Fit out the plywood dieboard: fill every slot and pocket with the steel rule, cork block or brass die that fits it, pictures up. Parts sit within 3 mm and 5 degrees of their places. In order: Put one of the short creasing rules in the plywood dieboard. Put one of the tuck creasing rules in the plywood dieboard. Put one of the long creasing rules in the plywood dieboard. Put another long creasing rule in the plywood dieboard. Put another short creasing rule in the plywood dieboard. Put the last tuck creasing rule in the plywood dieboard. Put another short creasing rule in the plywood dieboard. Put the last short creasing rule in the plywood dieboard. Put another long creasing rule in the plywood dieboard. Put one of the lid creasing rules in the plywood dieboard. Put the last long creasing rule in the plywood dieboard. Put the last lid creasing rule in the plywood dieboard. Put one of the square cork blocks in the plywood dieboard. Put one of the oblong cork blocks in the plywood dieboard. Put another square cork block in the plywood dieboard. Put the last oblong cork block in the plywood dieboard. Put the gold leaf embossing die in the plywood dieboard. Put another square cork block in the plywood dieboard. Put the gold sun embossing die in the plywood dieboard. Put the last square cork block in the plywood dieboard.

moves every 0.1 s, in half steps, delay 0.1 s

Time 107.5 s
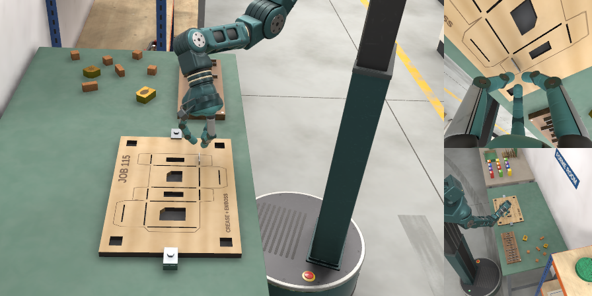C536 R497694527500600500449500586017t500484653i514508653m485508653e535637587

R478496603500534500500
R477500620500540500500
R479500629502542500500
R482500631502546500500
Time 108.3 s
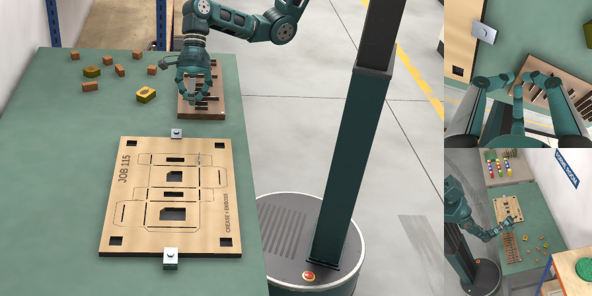C536 R489694581500600500513500599017t500483652i515508653m485509653e551655619

R501500633502554500500
R505502634502558500500
R509504633502558502500
R512504628502558502500
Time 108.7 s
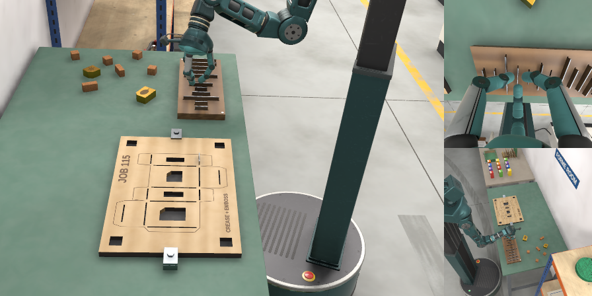C536 R490694606500600499547501588017t500483652i515508653m485509653e559657626

R514506622502558500500
R515508607502552500500
R513508585502542500500
R509508558504528499500
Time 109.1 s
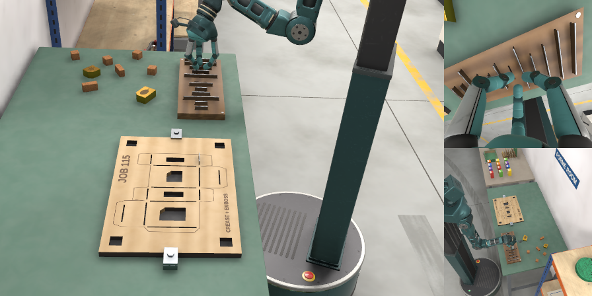C536 R494695632500600499580501560017t500483652i515508653m485509653e568659629

R503506530502514500500
R501504512502506500500
hold
R500500500
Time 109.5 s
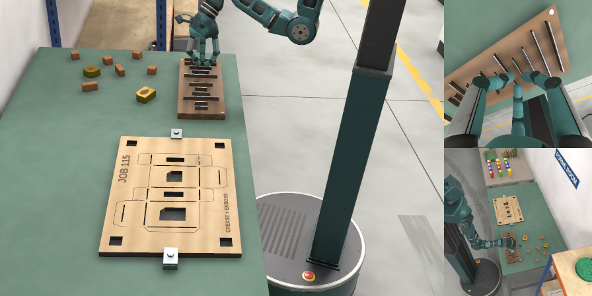C536 R494696636500600500584500554017t500483652i515508653m485509653e569659629

hold
hold
R498512500
R498524502
R500532502
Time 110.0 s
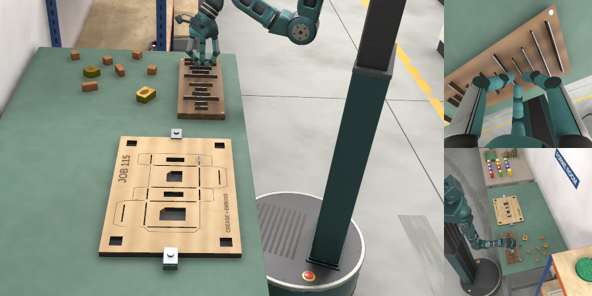C536 R494697636500600500584500555017t500483652i515508653m485509653e570659629

R500530500t500503500i497498500m503498500
R500524500t500505500i495497500m505497500
R500516500
R500510500t500505500i495497499m505497499
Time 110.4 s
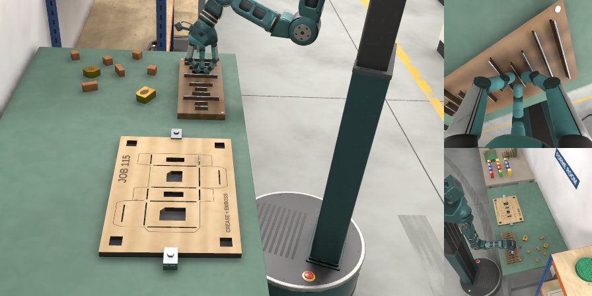C536 R494703637500600500584500555010t500487652i512507653m488507653e571659629

Rt500505500i495497499m505497499
Rt500499500i499499499m505497499
Rt500499500m505497500
Rt500507497i491495495m507496496
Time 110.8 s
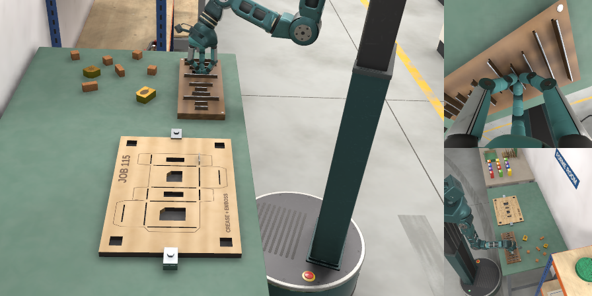C536 R494704637500600500584500555004t500490653i510506653m491505653e571659629

Rt500520489i476486483m522487483
Rt500529480i464479468m533481467
Rt500530478i461478463m535480463
R500498500
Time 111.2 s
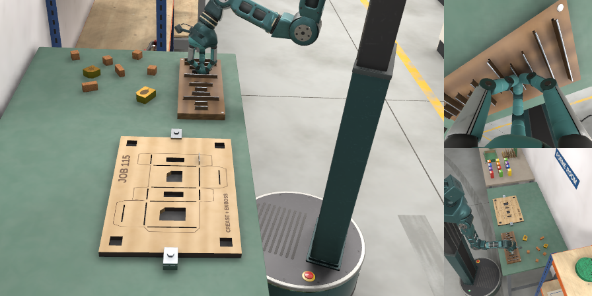C536 R494704637500600500584500555000t500494651i509505652m495503651e571659629

R500490500t500528479
R500478500
R500464500
R500456498
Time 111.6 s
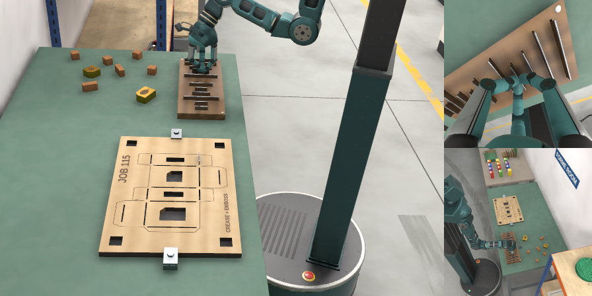C536 R494701637500600500584500555000t500494651i509505652m495503651e570659629

R499464494500496500500
R498478482500492500500
R494488454500480500500
R491492424500466500500
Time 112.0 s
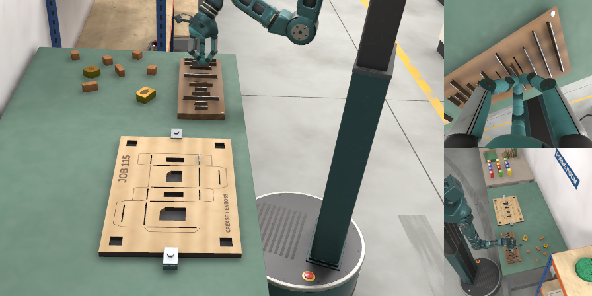C536 R494695635500600500582500557000t500494651i509505652m495503651e569659629

R491494393500454500500
R491498375500448500500
R493500364498444500500
R498500361498444498500
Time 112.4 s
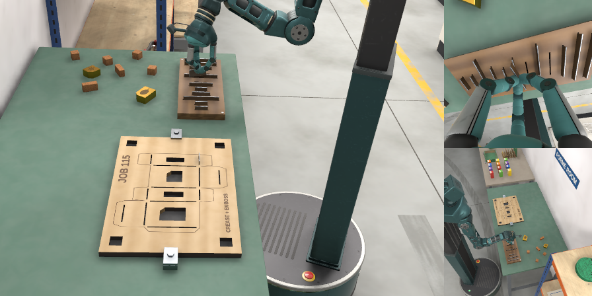C536 R492693614500600501561499579000t500494651i509505652m495503651e565658627

R502498360498446498500
R504500360498448500500
R510500359498448500500
R514500360498450500500
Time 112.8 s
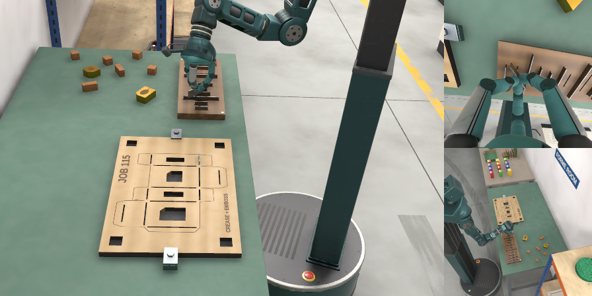C536 R492694581500600501521499598000t500494651i509505652m495503651e554656618

R519500361498454500500
R523500362498456500500
R527498363498456498500
R530498364498458498500
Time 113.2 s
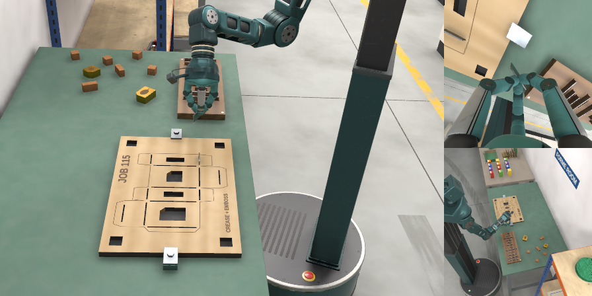C536 R497694552500600501487499599000t500494651i509505652m495503651e546650604

R534500368498462500500
R537504371498464500500
R539506381498466500500
R538506395498470498500
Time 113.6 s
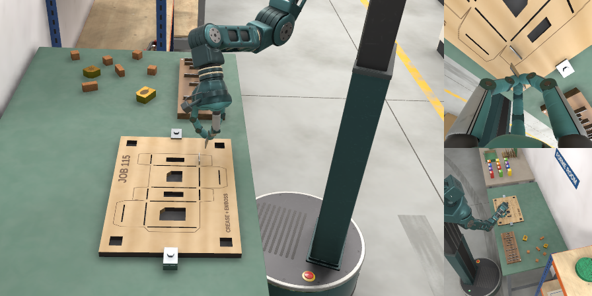C536 R505694524500600501459499591000t500494651i509505652m495503651e541640587

R531508419498478498500
R521508444498486500500
R512506469498492500500
R505504487498496500500
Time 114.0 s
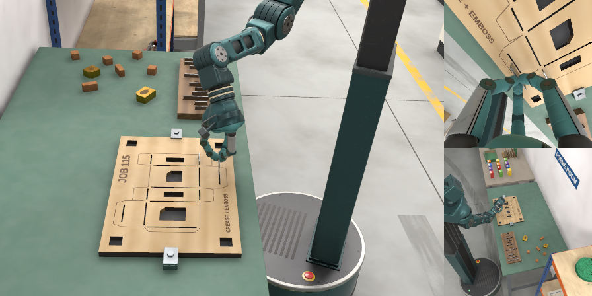C536 R511696509500600501447499585000t500494651i509505652m495503651e540633577

R501502496
hold
hold
hold
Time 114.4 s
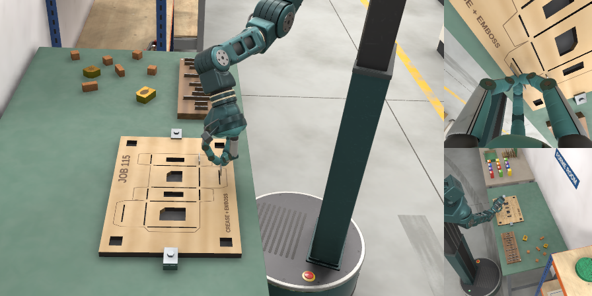C536 R511696507500600500445500584000t500494651i509505652m495503651e540631576

R498512502494500499500
R498526502490500500500
R501530504492502502500
R500524502
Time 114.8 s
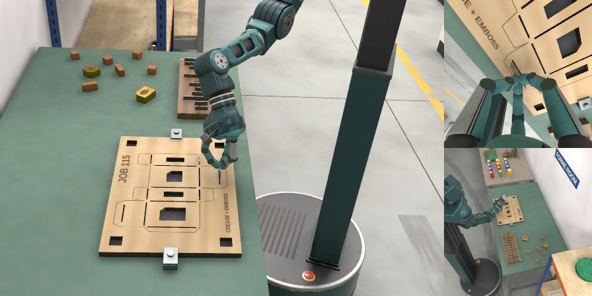C536 R511701507500600495446504584000t500494651i509505652m495503651e540633578

R500518502498500500500
R498516502
R500518500506500501500
R501516496513500501500
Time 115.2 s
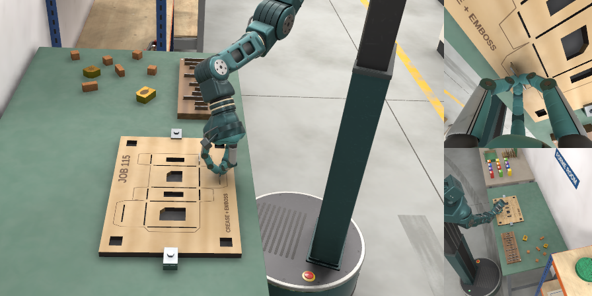C536 R511704508499600495446504584000t500494651i509505652m495503651e540633578

R501508496510500500500m534480465
hold
hold
hold
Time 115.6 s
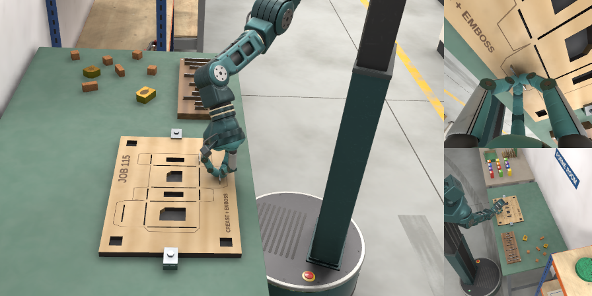C536 R511706507499600501446499584000t500494651i509505652m495503651e538628573

hold
Ri463479464
Rt500520486i471483475m526485476
Rt500504496i488493492m508495493
Rt500492502i503502500m494504501
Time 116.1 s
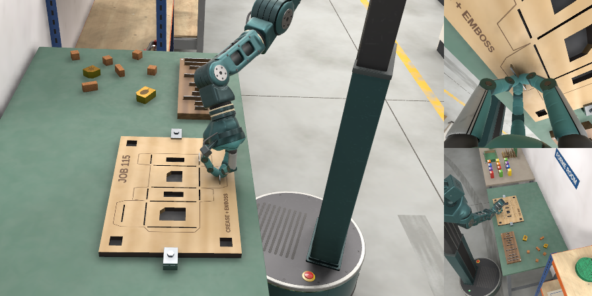C536 R511706507499600500446499584000t500494651i509505652m495503651e538628573

Rt500491502i505503500m492504501
Rt500491503m492505502
Rt500495501i503502500
Rt500499500i501501500m498501500
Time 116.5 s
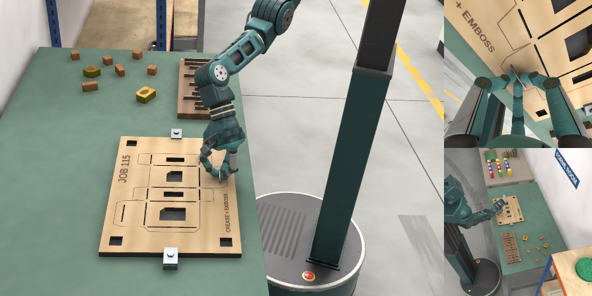C536 R511706507499600500446499584014t500484653i513508652m487507652e538628573

hold
R498498500
R500496500
R500488500
R500478502
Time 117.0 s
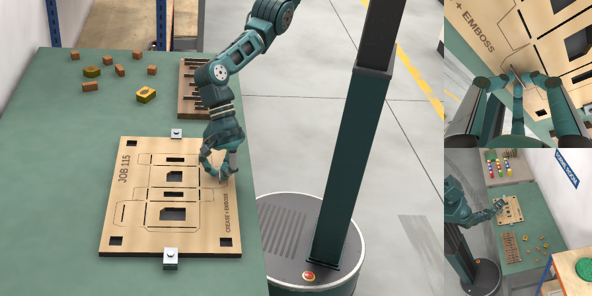C536 R511705507499600500446499584015t500484653i514508652m486508652e538628574

R500464502
R498456502t500499500i501500500m499501500
R497462507500500498500
R493472514
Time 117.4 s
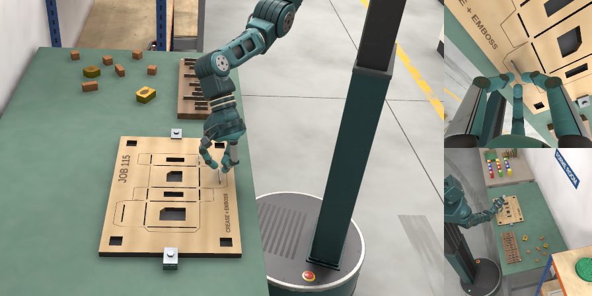C536 R511697507499600500446500584016t500484652i514508652m486508652e540631576

R486482538500504500500
R475488563500508500500
R463494594500514500500
R457496614500516500500
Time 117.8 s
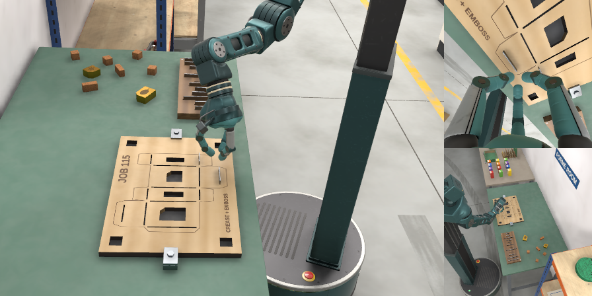C536 R507694517500600500449500586017t500483653i515508652m485509652e540639586

R459500630500518500500
R462500635502520500500
R468502636502520500500
R475502637502522500500
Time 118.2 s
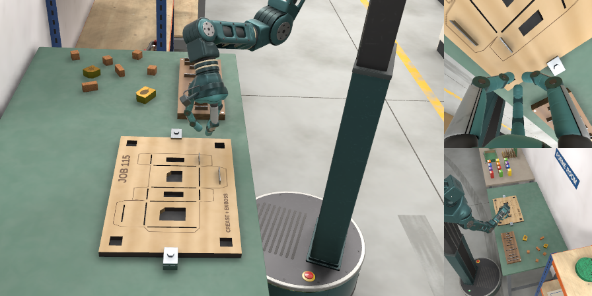C536 R499693541500600499460501592017t500483653i515508652m485509652e542647599

R480502642502524500500
R486502642502526500500
R493506637502526500500
R497508628502524500500
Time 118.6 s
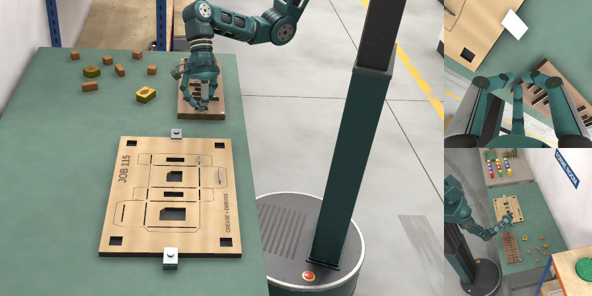C536 R495694574500600499479501598017t500483653i515508652m485509652e551655618

R500508604502520500500
R503508579502516500500
R502506547502512500500
R501504522
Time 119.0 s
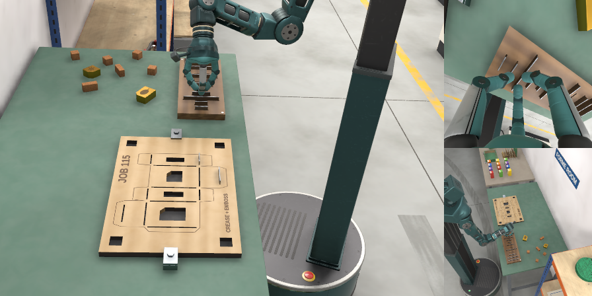C536 R495695595500600499493501600017t500483653i515508652m485509652e556657624

R500502508
hold
hold
hold
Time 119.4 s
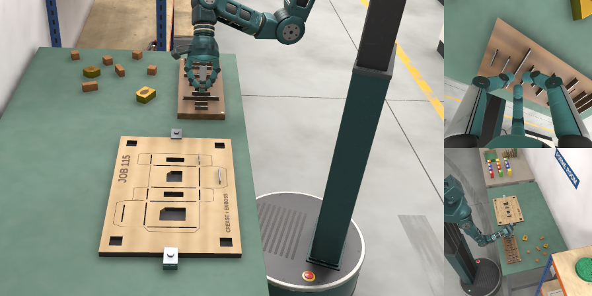C536 R495696597500600500494500600017t500483653i515508652m485509652e557657624

R498512500
R498524500
R500532500
R500530500t500503500i498499500m502499500
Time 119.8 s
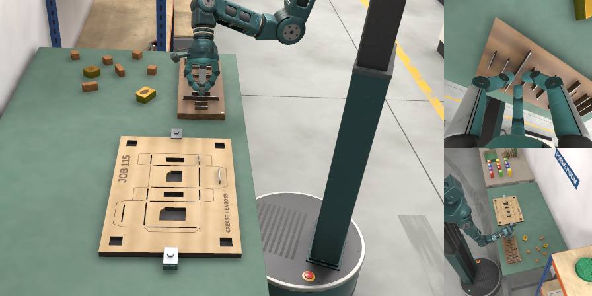C536 R495700597500600500494500600017t500483653i515508652m485509652e557657624

R502524500t500505500i496498500m504498500
R500516500t500505500
R500510500t500505500i496498500m504498500
Rt500505500i496498500m504498500
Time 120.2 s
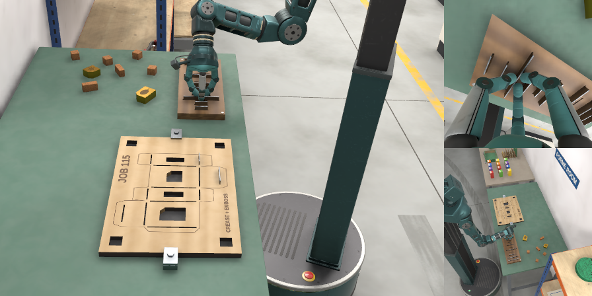C536 R495704596500600500494500600008t500488653i511506652m489507652e558657624

Rt500500499i496498500m504498500
Rt500499499i496497500m499500500
Ri495497499
Ri495497500m499501500
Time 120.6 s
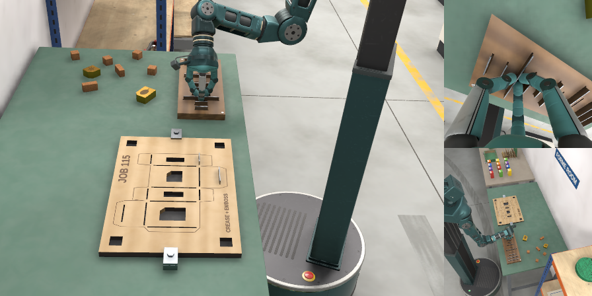C536 R495704597500600500494500600006t500487653i508505653m490506652e558657624

Rt500513494i485491490m516491491
Rt500525485i472484476m530483477
R500498500t500532477i465480462m537479465
R500490500
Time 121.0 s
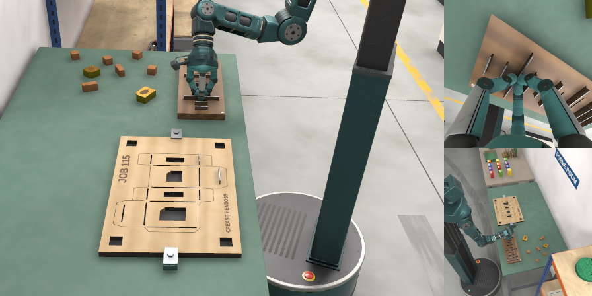C536 R495704597500600500494500600000t500490652i505503652m494503650e558657624

R500478500
R500464500i466480464
R500456500
R500460500
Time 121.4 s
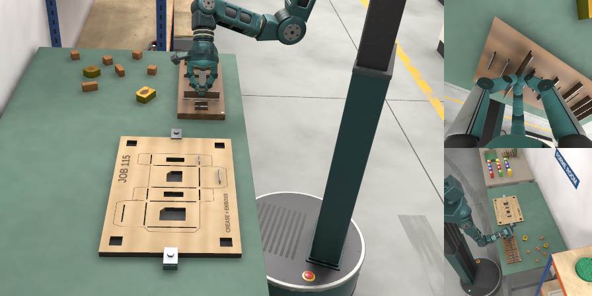C536 R495698597500600500494500600000t500490651i505503651m495503650e558657624

R500472500
R500486500
hold
hold
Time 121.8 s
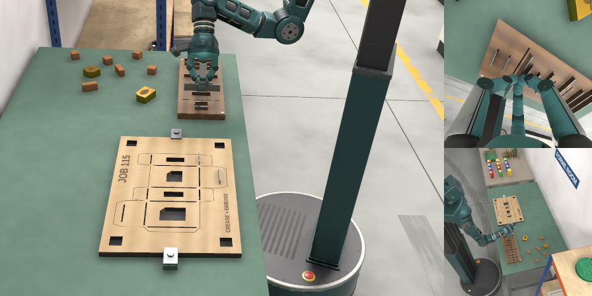C536 R495694597500600500494500600000t500490651i505503651m495503650e556657624

hold
B493500500
B481500500
B467500500
B455500500
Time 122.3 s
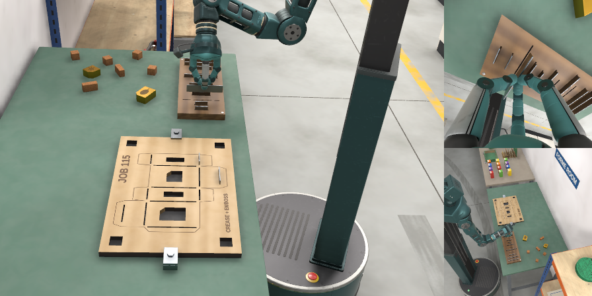C536 R500694595501600500494500600000t500490651i505503651m495503650e563657622

B446500500
B439500500
B436500500
B437500500
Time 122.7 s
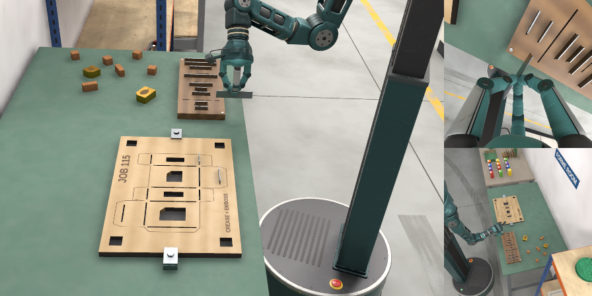C536 R522693588500600500494500600000t500490651i505503651m495503650e580657616

B440500500
B446500500
B455500500
B467500500
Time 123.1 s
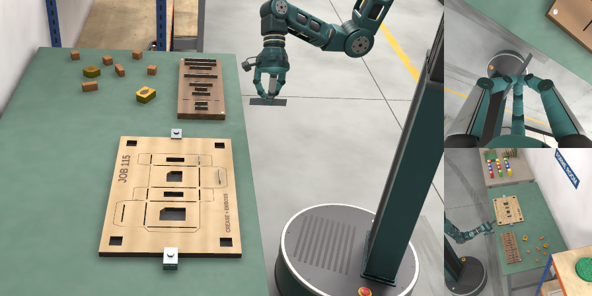C536 R546693580500600500494500600000t500490651i505503651m495503650e604657609

B480500500
B492500501
B499500505
B500500513
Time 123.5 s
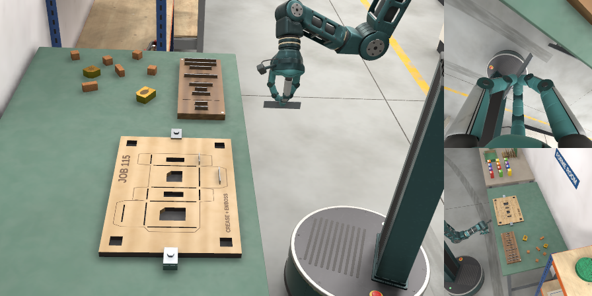C536 R553693578500600500494500600000t500490651i505503651m495503650e614657605

B498500523
B496500532
B495500539
R503498497 B494500546
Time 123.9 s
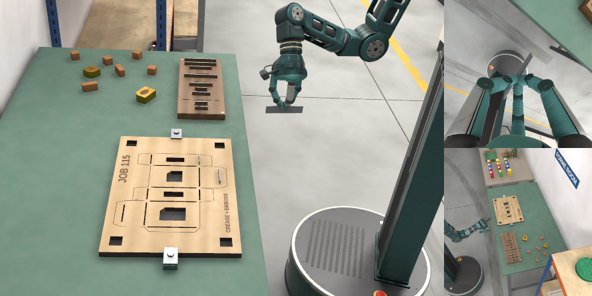C536 R557693569500600500485500599000t500490651i505503651m495503650e615657602

B493500553
B493500560
B492500566
B492499571
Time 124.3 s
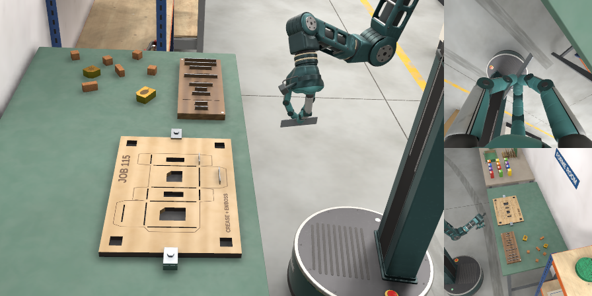C536 R565694554500600500471500596000t500490651i505503651m495503650e617657596

B491499575
B491499578
R500500500 B490499581
R500500500 B490499584
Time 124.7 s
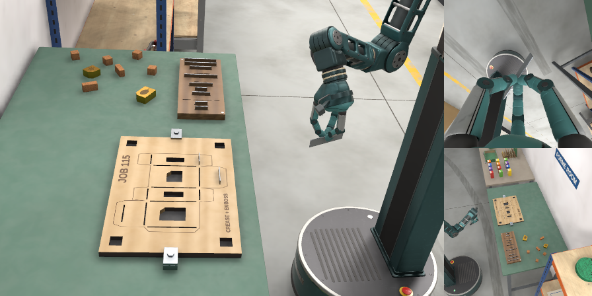C536 R584694533500600500448500585000t500490651i505503651m495503650e625657586

B490499585
B490499584
B490499584
B490499583
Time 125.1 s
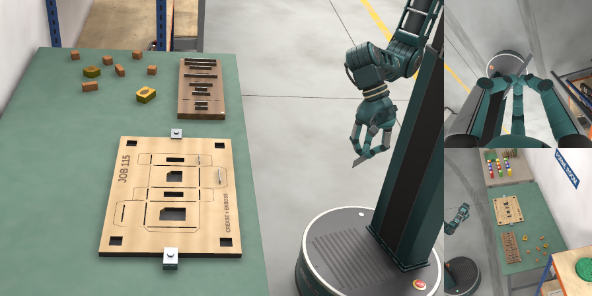C536 R608694517500600500428500570000t500490651i505503651m495503650e634657579

B490499580
B490499576
B491499572
B492499567
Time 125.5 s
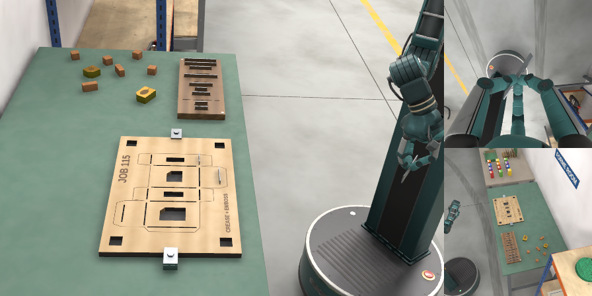C536 R633694509500600500414500551000t500490651i505503651m495503650e644657574

B493499562
B494499556
B494499549
B495500541
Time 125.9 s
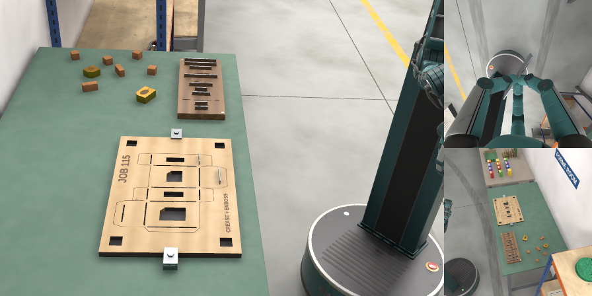C536 R652694506500600500407500536000t500490651i505503651m495503650e652657573

B496500534
R498498500 B497500526
B498500518
R496500499 B499500509
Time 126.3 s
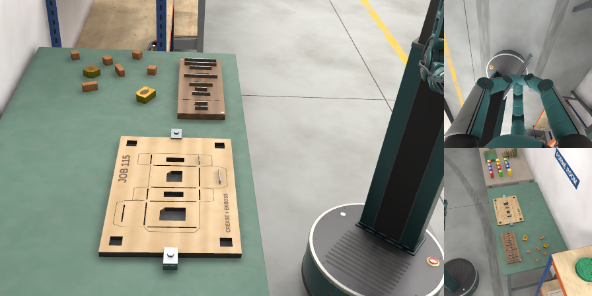C536 R661693506500600500404500528000t500490651i505503651m495503650e656657572

B503500500
B510500489
R500500500 B519499478
B528499468
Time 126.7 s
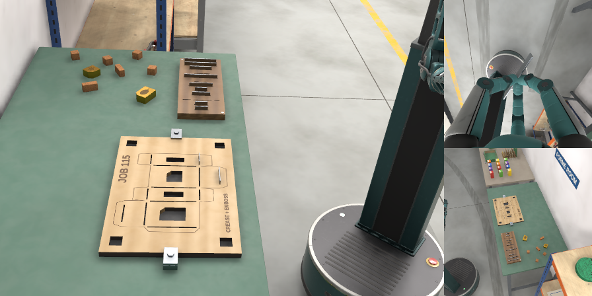C536 R656693504500600500405500531000t500490651i505503651m495503650e652657570

R493502495 B537498459
B546498450
B553497442
R496500499500502500500 B559497435
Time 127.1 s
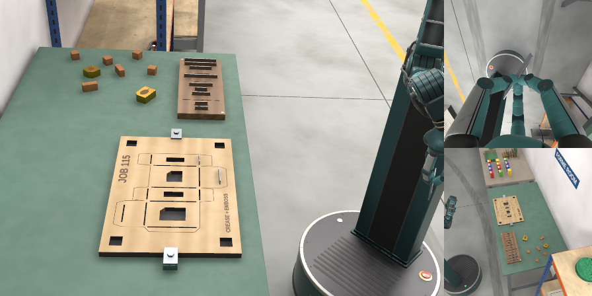C536 R633693494500600500409500542000t500490651i505503651m495503650e640657562

B563496428
B567495424
B569495421
B571495421
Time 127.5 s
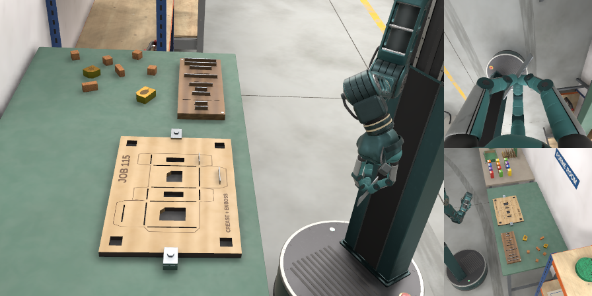C536 R584694485500600500423500564000t500490651i505503651m495503650e605657548

B571494420
B569495422
B565495427
B561495432
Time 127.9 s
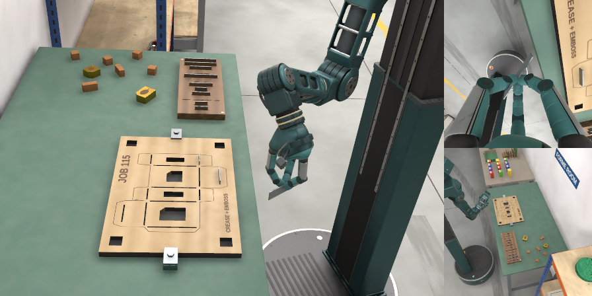C536 R542694486500600500438500578000t500490651i505503651m495503650e580657545

B556496437
B549497447
R504498501 B541497454
B533498463
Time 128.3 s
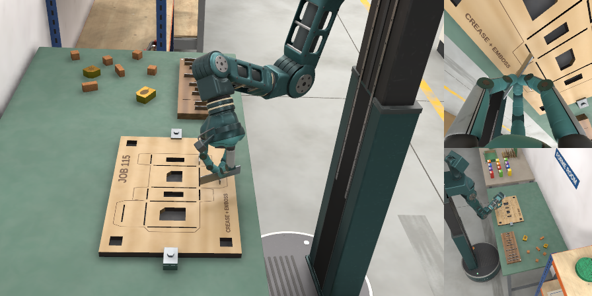C536 R503694497500600500455500589000t500490651i505503651m495503650e549657546

B524498475
B515499487
R506498499 B506499495
hold
